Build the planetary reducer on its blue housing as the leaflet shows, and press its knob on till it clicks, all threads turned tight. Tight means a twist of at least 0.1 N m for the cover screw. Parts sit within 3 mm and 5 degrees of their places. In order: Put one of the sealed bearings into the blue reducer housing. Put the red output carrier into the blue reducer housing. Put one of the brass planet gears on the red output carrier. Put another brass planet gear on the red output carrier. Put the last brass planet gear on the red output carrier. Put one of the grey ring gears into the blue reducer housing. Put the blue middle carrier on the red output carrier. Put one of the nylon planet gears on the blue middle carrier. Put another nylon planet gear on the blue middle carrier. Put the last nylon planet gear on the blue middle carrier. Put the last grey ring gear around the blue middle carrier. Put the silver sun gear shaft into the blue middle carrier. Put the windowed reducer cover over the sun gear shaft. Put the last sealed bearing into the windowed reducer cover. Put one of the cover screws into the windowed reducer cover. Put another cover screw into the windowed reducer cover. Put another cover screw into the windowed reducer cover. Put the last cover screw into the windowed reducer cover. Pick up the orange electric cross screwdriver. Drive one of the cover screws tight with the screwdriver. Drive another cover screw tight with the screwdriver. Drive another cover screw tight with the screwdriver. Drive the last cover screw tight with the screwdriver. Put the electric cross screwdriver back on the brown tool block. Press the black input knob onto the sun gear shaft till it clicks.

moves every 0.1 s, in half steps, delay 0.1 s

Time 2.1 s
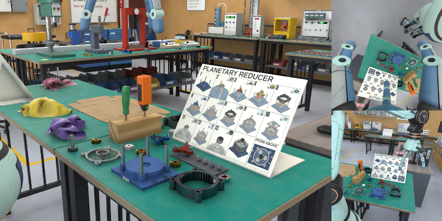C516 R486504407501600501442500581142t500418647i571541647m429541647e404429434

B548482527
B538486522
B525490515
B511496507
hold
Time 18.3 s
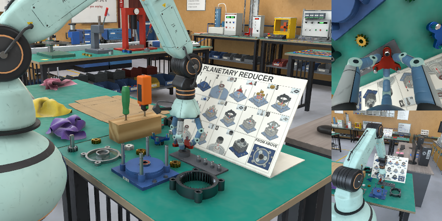C516 R517598510500600500537500593030t500478646i520511646m479512646e474467484

R479440478500548500500t500514494m519490491
R472450472498558499500t500515493i480489489m520490490
R470458467498564499500i479488489m521489489
R469466462500566500500t500516493i478488488
R466472458500566500500t500517492i477487487m522488488
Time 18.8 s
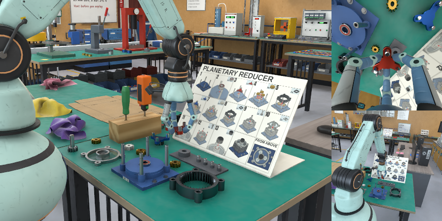C516 R510584503501600500577500564029t500478646i520511646m479512646e465454477

R463476453499568502500i476487486m523487487
R462480448499568502500t500518491i475486486m525487486
R460488448500566500500t500519491i475486485
R459494445500568500500t500519490i474485484m526486484
R460498448499566502500
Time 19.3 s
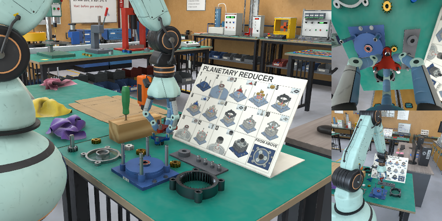C516 R500579489501600501600499505029t500478646i520512646m479512646e457445469

R463502455498566501500
R466508464498568499500
R469514475500566500500
R473524486500564500500
R477534494499562502500
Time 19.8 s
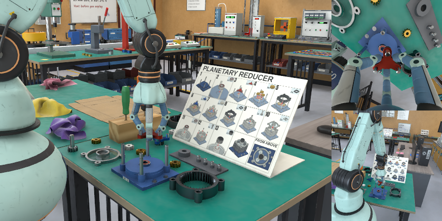C516 R490582479500600501584500446029t500479645i520512646m479511646e454441464

R484546498499546502500
R492552500500528500500
R496544501m527487485
R498528501500504500500
R500512500
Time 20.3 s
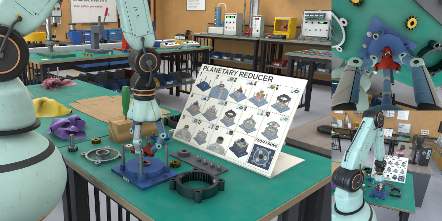C516 R487594479500600500564500423029t500479645i520512646m480512646e462448469

R500504500
hold
hold
hold
R500506500499498498500
R499512502497496495500
